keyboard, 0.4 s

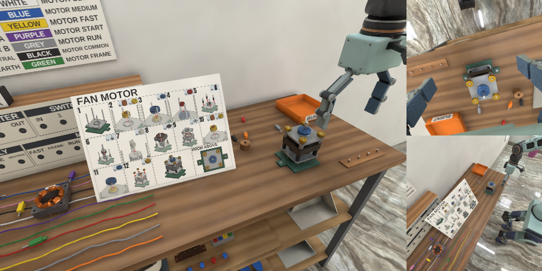R 316 274 415, 0 100 0, -94 0 -35, 138. Base. Camera 489, -3 59 81, 100 6 0

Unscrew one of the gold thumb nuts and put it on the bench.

B 62 45 -0.6
